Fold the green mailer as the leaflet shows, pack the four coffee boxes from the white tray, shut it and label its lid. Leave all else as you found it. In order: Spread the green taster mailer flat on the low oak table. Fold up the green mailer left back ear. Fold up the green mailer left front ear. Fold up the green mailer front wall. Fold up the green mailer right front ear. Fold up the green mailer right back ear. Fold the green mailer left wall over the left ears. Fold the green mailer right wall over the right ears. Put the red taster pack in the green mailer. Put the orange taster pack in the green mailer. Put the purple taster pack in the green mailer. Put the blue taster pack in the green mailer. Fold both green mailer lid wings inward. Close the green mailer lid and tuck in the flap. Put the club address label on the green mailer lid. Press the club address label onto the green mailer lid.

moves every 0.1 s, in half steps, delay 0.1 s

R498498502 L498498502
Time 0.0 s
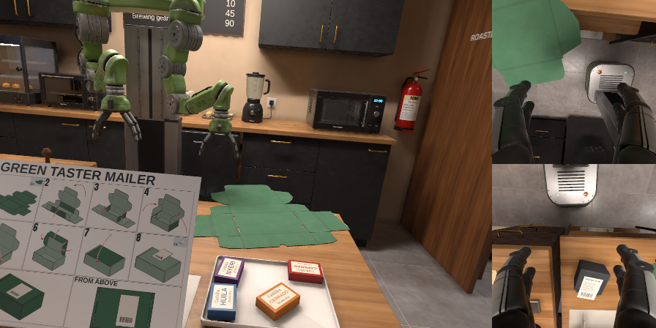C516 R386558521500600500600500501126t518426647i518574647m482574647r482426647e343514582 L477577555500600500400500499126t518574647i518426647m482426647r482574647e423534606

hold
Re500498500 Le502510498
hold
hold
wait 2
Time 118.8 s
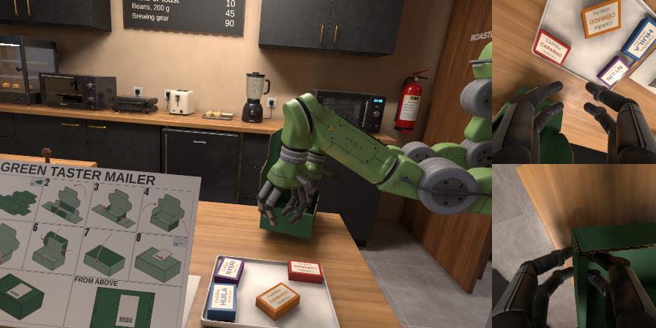C516 R560601501486599492468488406003t518493643i518512643m482513643r482494644e643549484 L527577417492599510410497457033t519525646i518475647m482476647r482524646e602541392

hold
hold
R502520498504500500500
R500536498510502497500t500515491i499471482m499468479r499531479
R502528498t500505498i500489496m500488495r500512495
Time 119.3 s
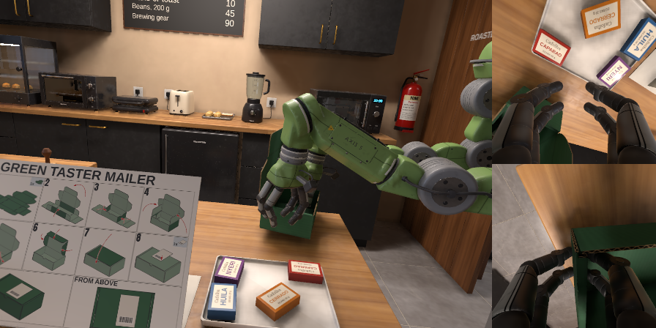C516 R560603501486599493467489406003t518493643i518512643m482513643r482494644e643550484 L527577417492599510410497457033t519525646i518475647m482476647r482524646e602541392

R500508500504500500500t500499500i500501500m500500501r500500501
Rt500499500i500501500m500501500r500499500
Rt500499499i500501499m500501499r500499499 L504498500
Rt500498500i500501500m500501499r500499499
Rt500494501i500505500m500505500r500493500
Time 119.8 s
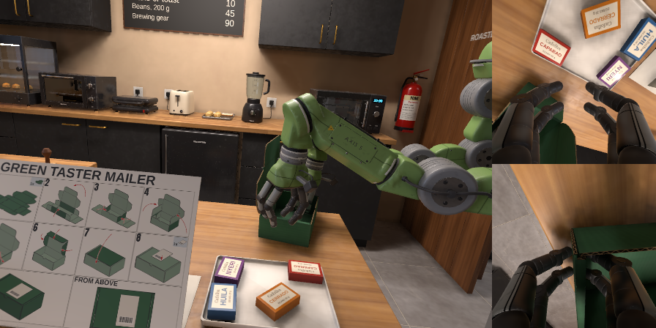C516 R560606501488599497467493406008t518490643i518514644m482515644r482491645e642551483 L527577417492599510410497457033t519525646i518475647m482476647r482524646e602541392

Rt500490503i500509502m500509502r500486501
Rt500490503r500487502
Rt500493502i500505502m500504502
Rt500496501m500500501
Ri500500501m500499501
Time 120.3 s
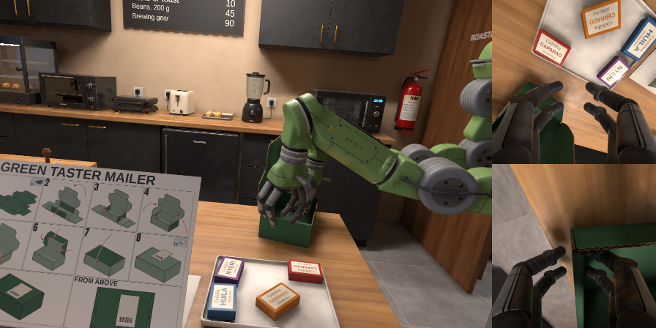C516 R560606501488599497467493406028t518479646i518523646m482523646r482478646e642551483 L527577417492599510410497457033t519525646i518475647m482476647r482524646e602541392

hold
hold
R502458498t500497500i500502500m500502500r500498500 L515498494500476498500t500506500i500495500m500494500r500506500
R502418500 L531498488497454494500t500511500i500489500m500488500r500511500
R502396502500498500500r500498500 L539498488497444492500t500516500i500484500m500484500r500516500
R505400509500494500500 L539500488497442492500i500487500m500487500r500513500
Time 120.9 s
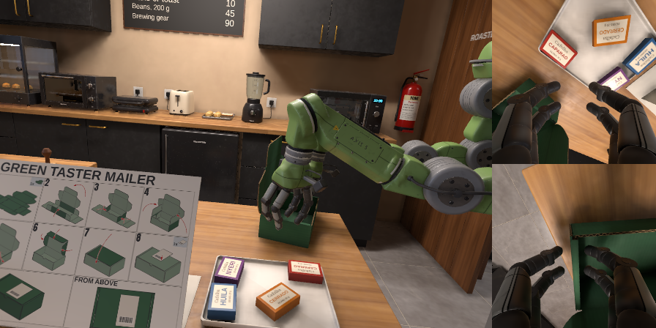C516 R560593501488599497467493406033t518475646i518524646m482524647r482476646e642546483 L532577415493600507424499435052t519535647i518466647m482466647r482533646e606540391

R510414535502478502500 L537504486497442492500e522500496
R515430561504460502500 L535512488497442492500e520510496
R517442577506448499500 L535530488497442492500e522522496
R517444583508444501500 L535550488497444492500
R520446584508444501500 L537564488497444492500
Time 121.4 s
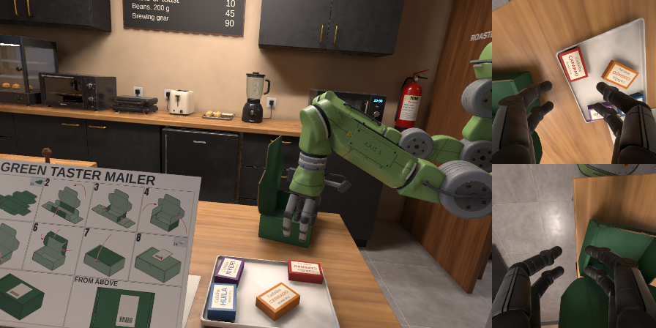C516 R563575516487599497502497400034t518475646i518525646m482525647r482475646e639538490 L541584412497600501467500406067t519541647i518459647m482458647r482542646e613544390

R519446582506444501500 L535562488497446494500
R519448582506444501500 L523542491500466496500
R519452576508448501500e488460540 L510514497500488498500e504508498
R514468549506466501500e493472523 L502500498
R506486517e497488508
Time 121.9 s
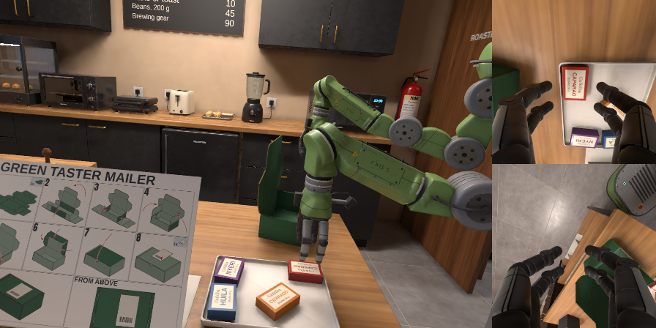C516 R568563536488599496545502411034t518475646i518525646m482525647r482475646e636529500 L545592410500600500492500400067t519541647i518459647m482458647r482542646e617547388

Re496502500
hold
hold
L502514500
L502530500
